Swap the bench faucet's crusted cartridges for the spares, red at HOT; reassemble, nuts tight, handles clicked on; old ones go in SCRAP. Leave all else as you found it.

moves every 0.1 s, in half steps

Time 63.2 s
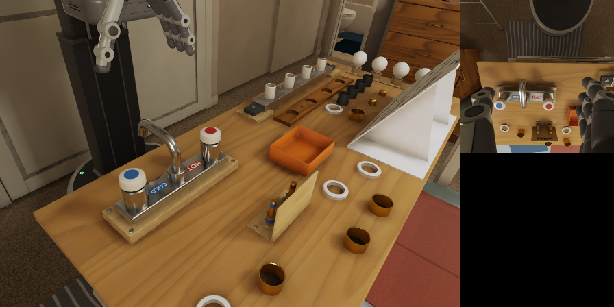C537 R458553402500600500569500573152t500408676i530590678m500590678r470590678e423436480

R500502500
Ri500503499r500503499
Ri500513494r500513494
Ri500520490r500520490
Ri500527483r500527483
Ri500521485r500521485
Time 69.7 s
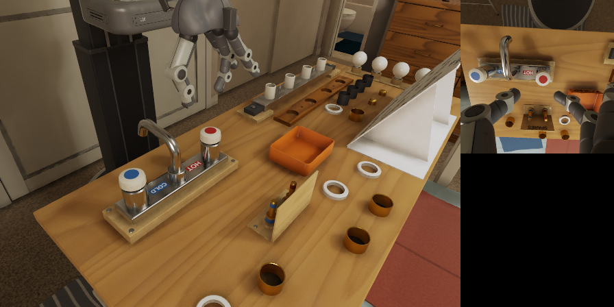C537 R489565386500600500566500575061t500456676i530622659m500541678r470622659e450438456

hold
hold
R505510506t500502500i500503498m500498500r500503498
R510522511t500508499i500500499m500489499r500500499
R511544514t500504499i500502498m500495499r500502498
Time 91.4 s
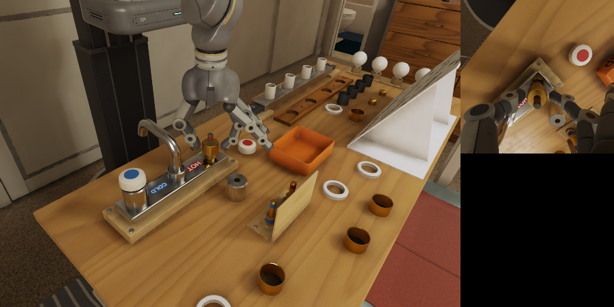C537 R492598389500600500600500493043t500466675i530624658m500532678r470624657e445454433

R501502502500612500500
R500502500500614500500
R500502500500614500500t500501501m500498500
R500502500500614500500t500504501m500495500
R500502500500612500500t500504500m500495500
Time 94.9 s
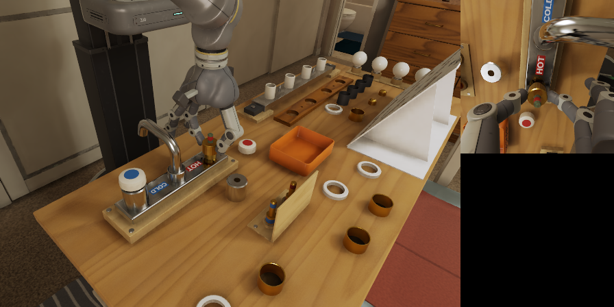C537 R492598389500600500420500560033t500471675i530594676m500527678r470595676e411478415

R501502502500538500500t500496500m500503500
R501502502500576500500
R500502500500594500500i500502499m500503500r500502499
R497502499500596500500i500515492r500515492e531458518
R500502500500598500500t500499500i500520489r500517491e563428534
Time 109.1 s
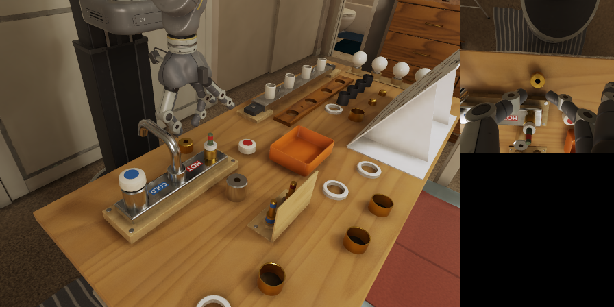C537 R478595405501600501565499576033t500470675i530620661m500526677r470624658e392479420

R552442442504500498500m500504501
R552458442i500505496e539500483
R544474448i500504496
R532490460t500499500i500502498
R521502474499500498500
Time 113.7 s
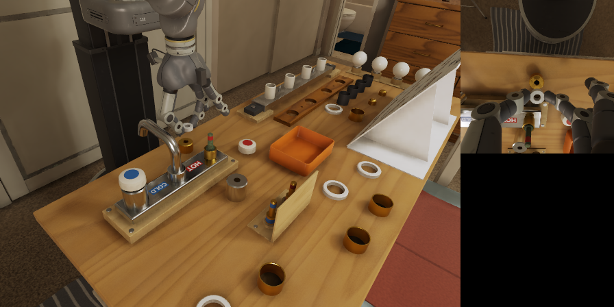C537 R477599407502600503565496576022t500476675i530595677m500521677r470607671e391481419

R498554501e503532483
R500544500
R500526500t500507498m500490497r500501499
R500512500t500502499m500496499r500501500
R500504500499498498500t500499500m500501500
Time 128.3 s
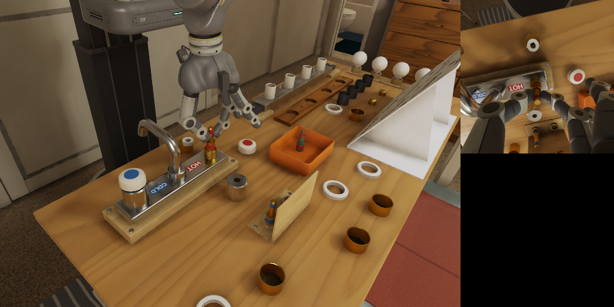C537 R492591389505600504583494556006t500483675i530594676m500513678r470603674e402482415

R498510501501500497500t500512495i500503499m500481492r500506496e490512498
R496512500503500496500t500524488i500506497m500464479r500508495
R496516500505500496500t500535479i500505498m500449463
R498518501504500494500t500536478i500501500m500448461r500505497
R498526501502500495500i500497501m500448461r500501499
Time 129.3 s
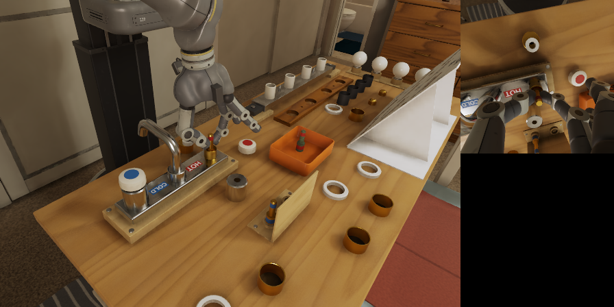C537 R491596389511599507582487556003t500486673i530595676m500513677r470606671e398488413

hold
R500510500t500526486m500457473
R500502500499500503500t500509496m500483493r500499500
R500502500497500504500t500499500m500500501r500499501
R500502500497498504500t500498500m500501500
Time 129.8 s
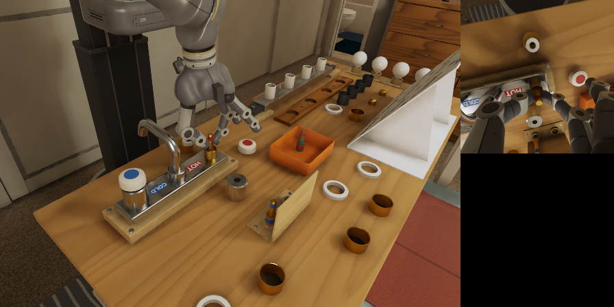C537 R491596389510599506582489556007t500484674i530595676m500515678r470607671e399487414

Rt500497500m500502500
R502500499499500503500t500497500m500503499
R500486500497502504500t500493501i500514492m500506499r500508494e505490502
R500472500497502504500t500493502i500519489r500510493
R500456500497498504500t500487501i500520488m500511500r500510493
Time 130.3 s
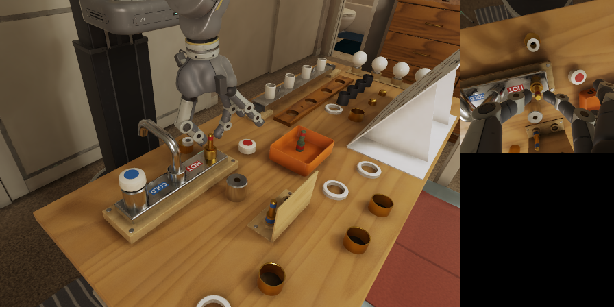C537 R491591389507600504582492556021t500477675i530609668m500522677r470614666e400485414

R497450504499492503500t500490501i500516489m500509501r500510492
R488464517499490503500
R475488535497488504500i500507494e480478519
R460514555497480504500r500505496e469486519
R448534567499474503500i500503498r500505496e460490522
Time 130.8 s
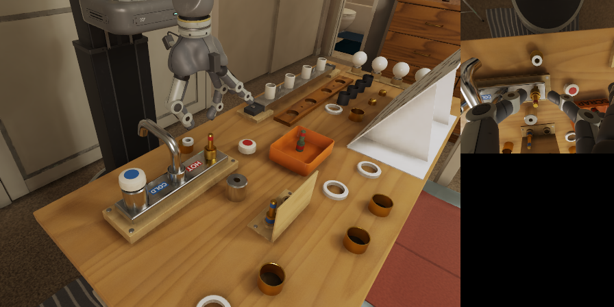C537 R484587398503600502573496568037t500469675i530623658m500529678r470622659e396477419

R452546561501478502500e465500515
R464548544501484502500e476510505
R481542525500488500500
R492530511500494500500r500502498
hold
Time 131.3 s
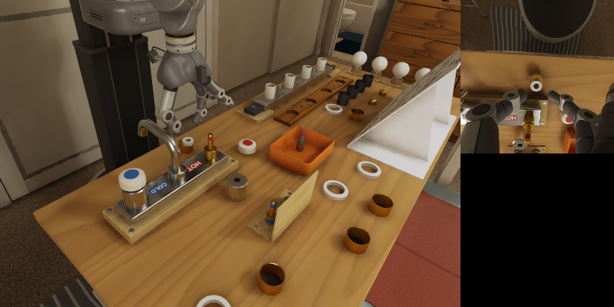C537 R477597407503600502565496576037t500469675i530624657m500529678r470623659e390479420

R500506500
hold
hold
R500514500
R500528500
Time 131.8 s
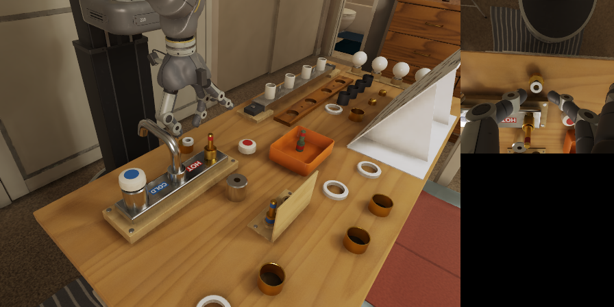C537 R477599407503600503565496576037t500469675i530624657m500529678r470623659e391480420

R499540498
R499546498t500503500m500496500r500502498
R500538500t500511500m500489500e503524488
R501524502t500502500m500495499r500501499
R500512500t500501501m500497500r500503498
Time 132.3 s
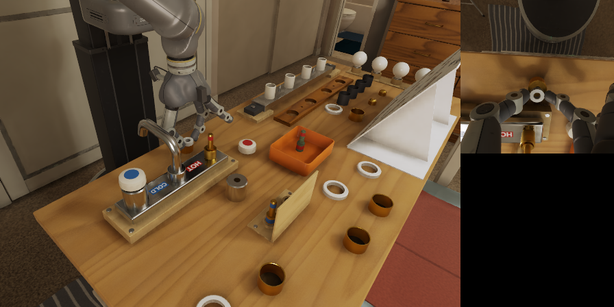C537 R477608406503600503565496576026t500474676i530624657m500523678r470622660e393486416

Rt500501500m500497499
Rt500506499i500498502m500491498r500500499
Rt500509497i500494505m500486495r500492506
Rt500510497i500491508m500485495
Rt500510497i500492507r500492506
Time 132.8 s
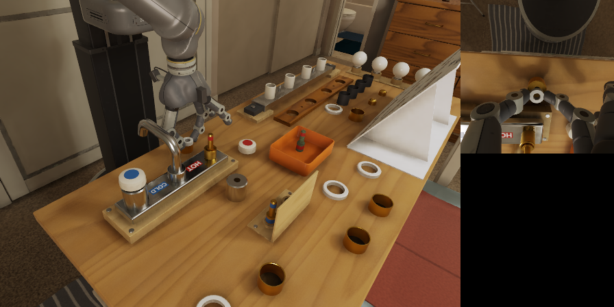C537 R477608406503600503565496576022t500475676i530618663m500521677r470617663e393486416

Ri500492506r500492505
Ri500492505r500492505
R500500500r500492505
R500490500i500499500r500493504
R500478500r500493504
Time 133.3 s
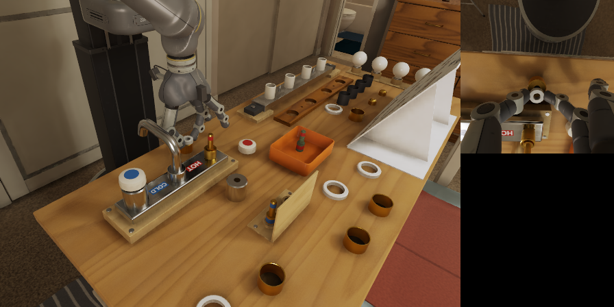C537 R477606406503600503565496576022t500475676i530603673m500521678r470605670e392485417

R502460499r500494504
R507442492e494468519
R520426477r500494503e503466516
R533420462r500493503e516466510
R541428451e530476501
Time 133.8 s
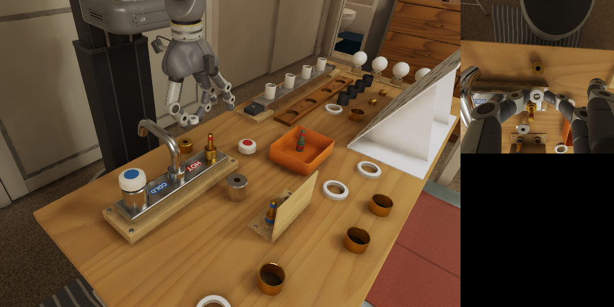C537 R482587400503600502565496576022t500475676i530602674m500521678r470596675e393477421

R545444447e537486493
R541462451
R534476461
R523490473
R514502482500500500500
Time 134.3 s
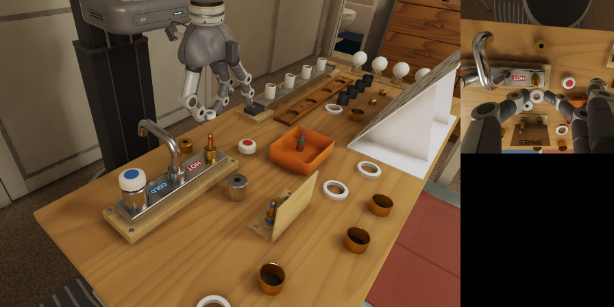C537 R491579390502600503565496576022t500475676i530602674m500521678r470595676e402475418

hold
hold
hold
hold
R502514499
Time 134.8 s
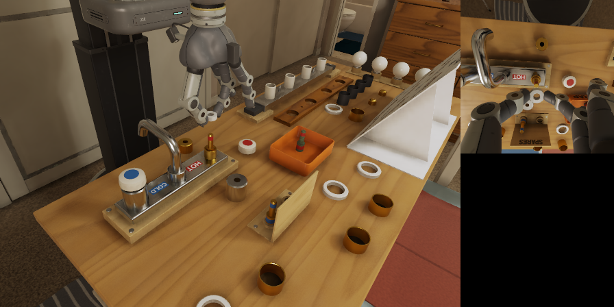C537 R492579389503600503565496576022t500475676i530602674m500521678r470595676e403476418

R503526501
R501538502
R500544500e501522488
R500538500e499524489
R500528500
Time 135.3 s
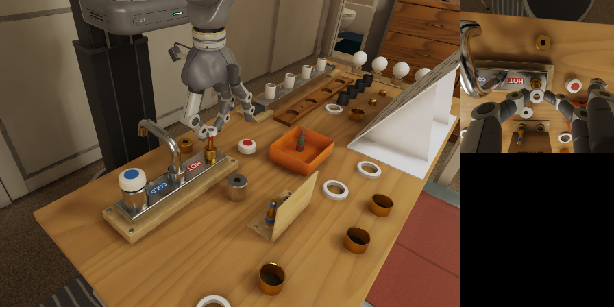C537 R492589389502600503565496576022t500475676i530602674m500521678r470594676e404481415

R500526500
R500530500
R500534500
R500534500
R500528500
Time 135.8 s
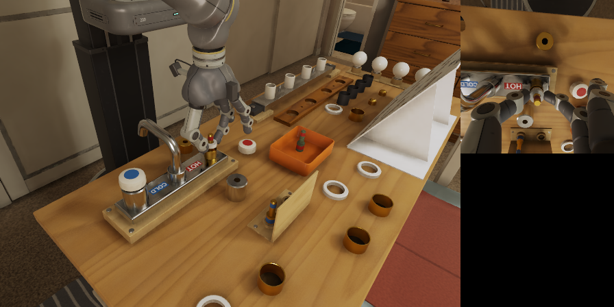C537 R492597389502600503565496576022t500475676i530602674m500521678r470594676e405485413

R500520500
hold
R500506500
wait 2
Rt500507498i500505497m500489497
R500506500498498501500t500502499i500502499m500496499
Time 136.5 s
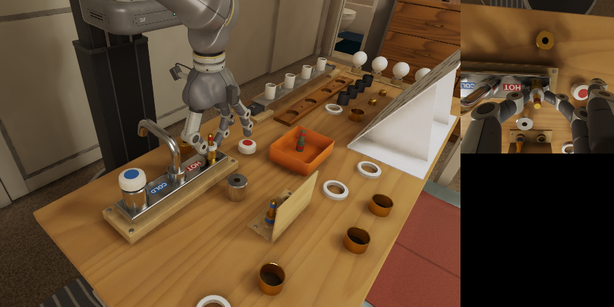C537 R492598389503600503565496576022t500475676i530602674m500521677r470594676e406486412

Rt500499500i500501500m500501500
R500504500t500498500i500499501m500502500
R500492500t500497500m500503500e496496502
R500474500498500501500t500496500m500504500e496486506
R499454503499498503500t500495500i500509494m500506500r500514493e495470513
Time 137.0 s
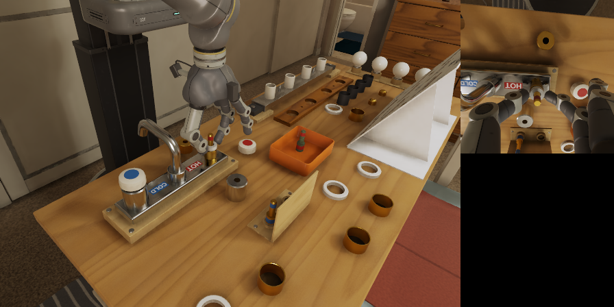C537 R492596389502600502564498577029t500472676i530601675m500525678r470594676e405484413

R499442503499492503500i500512492r500520489e495464518
R497448504498488501500t500492500i500518487m500508500e494464519
R492464511498484501500i500513491m500507500r500514490
R475486530501478502500r500511491
R457506550501470502500i500505496r500509493
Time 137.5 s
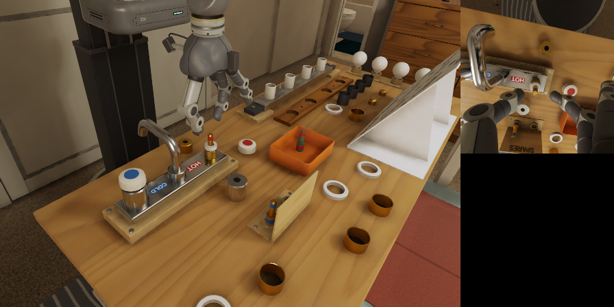C537 R489584392500600501553499585047t500464676i530617664m500534678r470618662e402476418

R446526562498462501500i500507494e451490524
R445538565498458501500i500507494r500503498e450498520
R456544552500466500500
R468544535500476500500
R483538519501484502500
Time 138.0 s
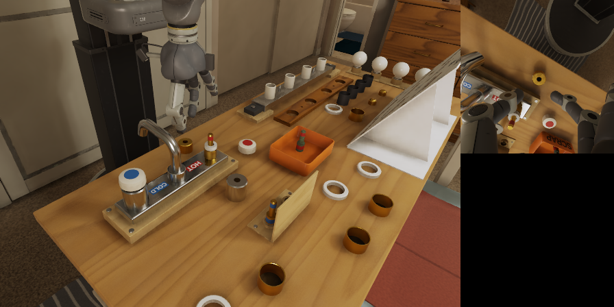C537 R476594407500600499523501597049t500463676i530624657m500535678r470625657e392476422

R493526508503492501500
R499514503
R500504500500500500500
hold
hold
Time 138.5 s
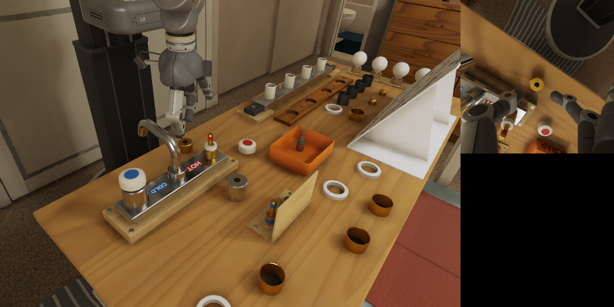C537 R475597408500600500519500598049t500463676i530625657m500535678r470624657e392477421

R499520498
R497538499e501522488
R499554498e504536480
R500560500t500504500m500496500
R501550502t500512500m500488500
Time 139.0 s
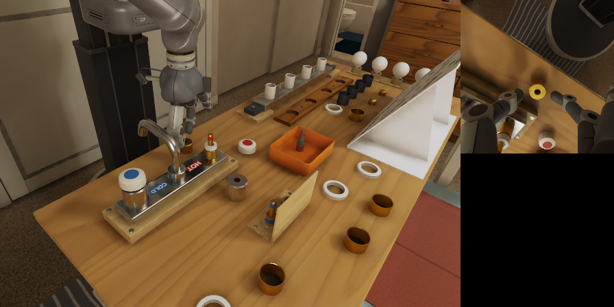C537 R475607408500600500519500598048t500463676i530625657m500534678r470624657e394484417

R501532502t500512500
R498516501t500504500m500497500
R498506501t500510496i500498501m500484494r500497502
Rt500524490i500495504m500462482r500494505
Rt500537481i500493506m500446466r500493506
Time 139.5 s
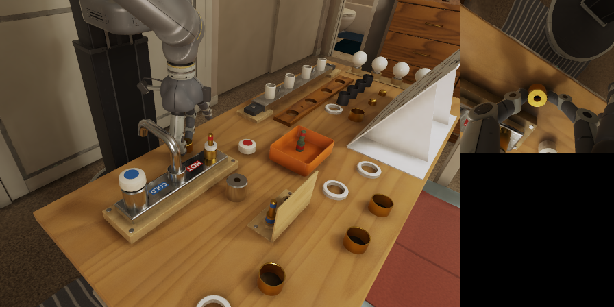C537 R475612408500600500519500598030t500472675i530622659m500526677r470621660e395486415

Rt500537481i500492506m500446466r500492506
Rt500538481i500492506m500445465r500492506
Rt500537482i500492506r500492506
Ri500492505r500492505
R500500500i500492505r500492505
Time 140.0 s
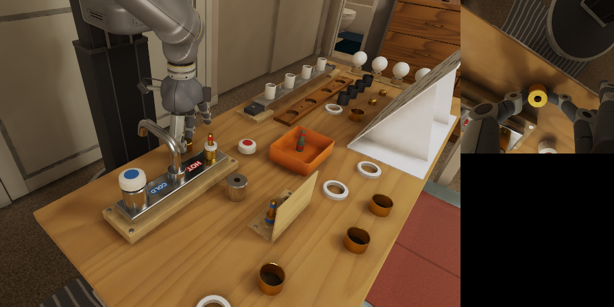C537 R475611408500600500519500598028t500474674i530610668m500526677r470610669e395486415

R500490500i500492505r500492505
R502474499500494500500i500492505r500492505
R505450496500478500500e492466520
R508430489500462500500e492458524
R520422477500446500500e503456521
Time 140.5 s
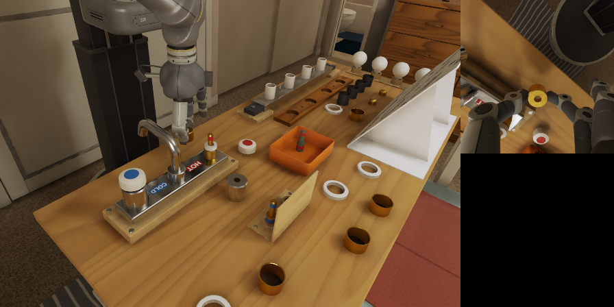C537 R476600407500600500503500600028t500474674i530600675m500526677r470599675e393479419

R533420462500436500500e516462514
R544426450501430502500e527474505
R550436442500428500500
R549460445500440500500
R542486453500458500500
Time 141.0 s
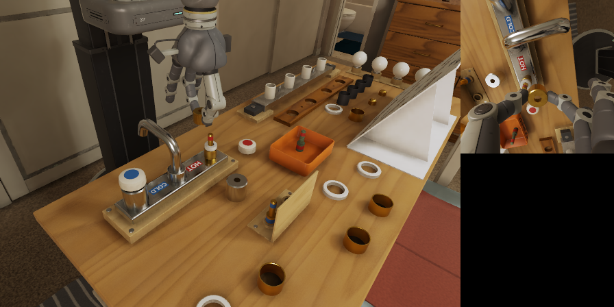C537 R488582393500600500443500582028t500474674i530599675m500526677r470599675e401473420

R527508469500474500500
R511518486498486501500
R503514496497492499500
R502506499
hold
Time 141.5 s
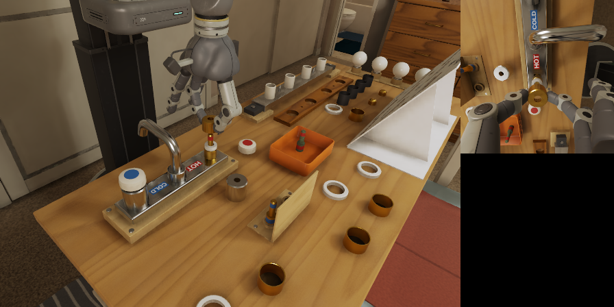C537 R492584389500600500432500573028t500474674i530599675m500526677r470599675e406476417

hold
R500518500e497512495
R499532498e501520488
R499542498e503522488
R500542500
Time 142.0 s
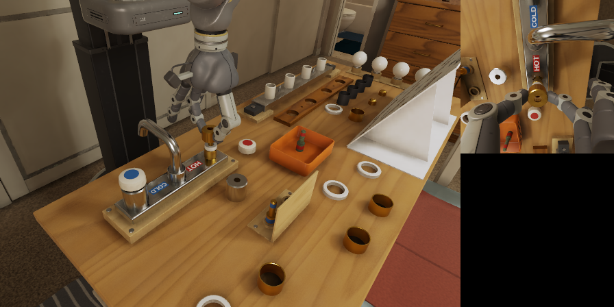C537 R492591389500600500432500573028t500474674i530599675m500526677r470599675e406480415

R501538502
R500532500
R500528500
R500522500
R500512500
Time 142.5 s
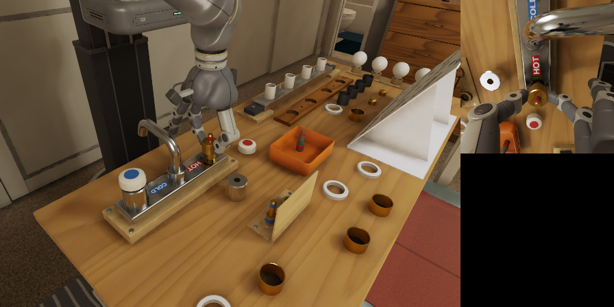C537 R492598389500600500432500573028t500474674i530599675m500525677r470599675e407484413

R500504500
hold
hold
R500504500500542500500e496504500
R500504500499582498500
R500504500499594498500e496502500
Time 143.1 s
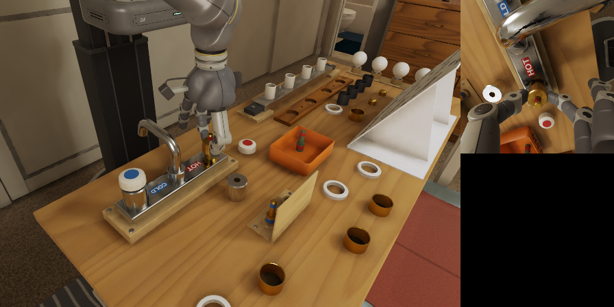C537 R491598389500600500466500594028t500474674i530599675m500525677r470599675e407484413

R500504500500594500500
R500504500498594501500e496502500
R502504499497596499500
R502504499499596498500
R502504499500594500500e500500500
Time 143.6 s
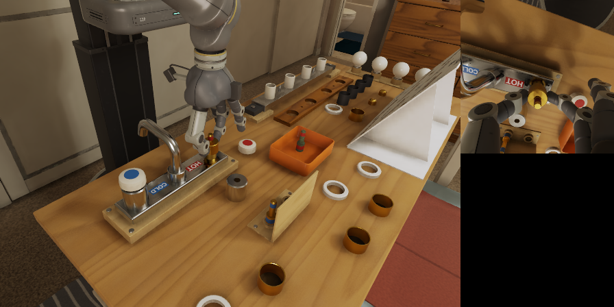C537 R491598389500600500553500585028t500474674i530599675m500525677r470599675e407485412

R502504499498594501500
R502504499498596501500e497502499
R501504497500596500500
R501504497500594500500
R501504497498594501500e500502500
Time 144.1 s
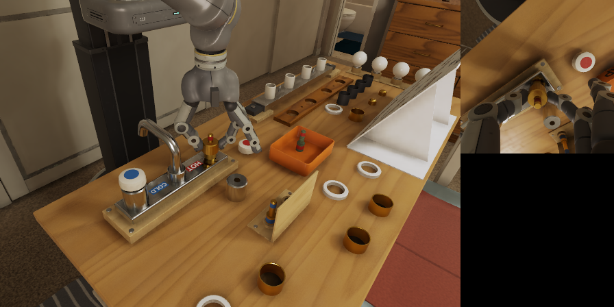C537 R491598389500600500600500510028t500473674i530599675m500525677r470599675e406485412

R501504497498596501500
R501504497500596500500e497504499
R501504497500594500500
R501504497500594500500e500502500
R501504497500596500500
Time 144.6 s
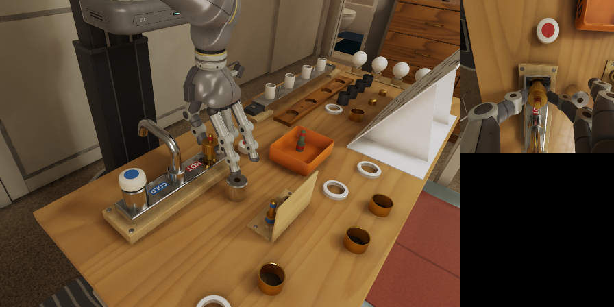C537 R492598389500600500568500427028t500473674i530599675m500525677r470599675e405487412

R501504497500596500500e499504498
R501504497500594500500
R498504496500594500500e499506498
R499504498500576500500
R499504498500538500500
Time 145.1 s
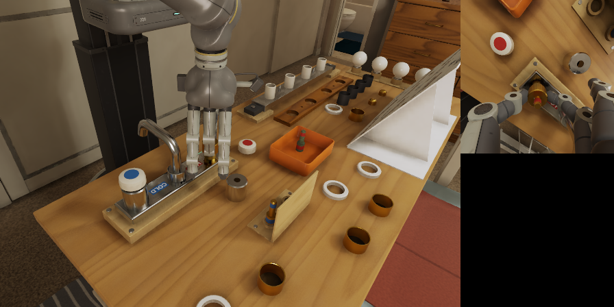C537 R492598389500600499496499400028t500473674i530599675m500525677r470599675e405488412

hold
R499504498503502501500
hold
hold
R499502498500500500500t500522492m500466486
Rt500502499m500496499
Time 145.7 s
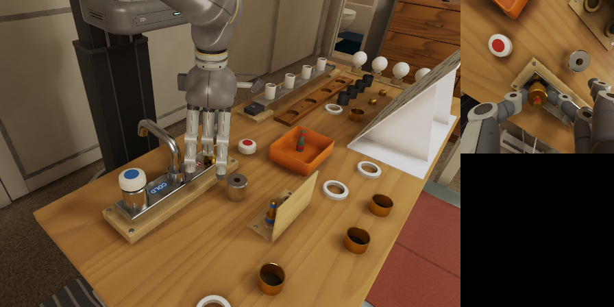C537 R492598389500600500495500400029t500473675i530599675m500525677r470599675e405488412

R499500498t500499500m500501500
R498500501500492500500t500498500m500502500
R498500501500458500500t500498500m500503500e496498502
R500500500500422500500
R500502500500406500500t500498500e503494501
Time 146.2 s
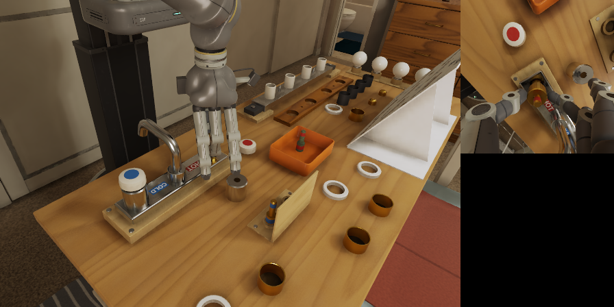C537 R492598389500600499535499406037t500469675i530599675m500529677r470599675e405487412

R500502500501404502500
R500502500501404502500e503496501
R500502500500404500500t500499500i500512493m500502500r500512492
R500502500500404500500t500498500i500515491r500519488e499496503
R500500500500404500500i500514491m500502501r500520487
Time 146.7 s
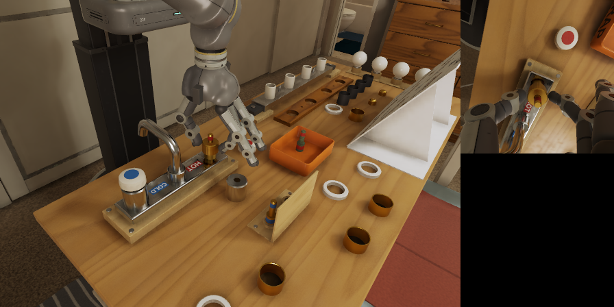C537 R491598389500600500596500473040t500467675i530611668m500531677r470613666e406486412

R501502502500406500500t500498501i500510493r500514490e501496502
R500502500500406500500i500506495m500501501
R500502500500404500500i500505496r500504496e503496501
R500502500500404500500i500507494r500503497
R500504500500404500500i500506495e503496501
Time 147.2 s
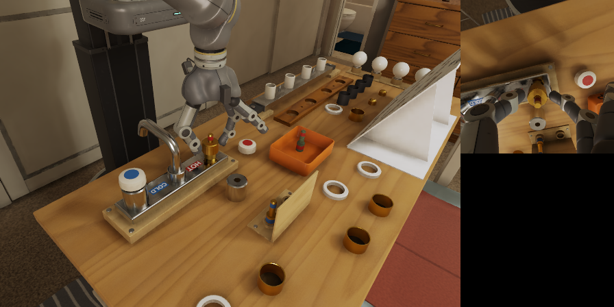C537 R491598389501600500579500561043t500465676i530622659m500532678r470624658e406485413

R500502500498404501500e504498500
R500502500498406501500
R500502500501404502500e503496501
R500502500501404502500
R500502500500406500500e500500500
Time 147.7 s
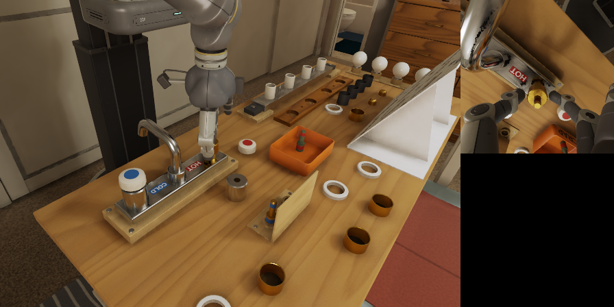C537 R491598389500600500498500600043t500465676i530624657m500532678r470624657e407484413

R500502500500404500500
R500502500500404500500t500505500m500494500e501496502
R500502500500406500500
R500502500500412500500t500505500m500494500e498498501
R500502500500446500500t500505500m500496500
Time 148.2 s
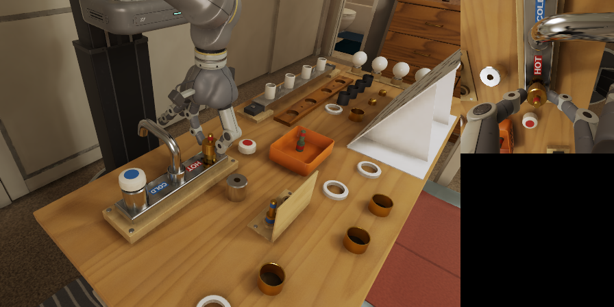C537 R491598389500600500426500567035t500469676i530624657m500527679r470624657e407484413

R500502500500482500500t500512496i500498501m500481493r500497503
Rt500523491i500495504m500464484r500493506
Rt500527489i500493506m500460480r500493506
R501500502500508500500t500523491i500492506m500465484r500492506
R501500502500542500500t500517494i500492506m500472489r500492506
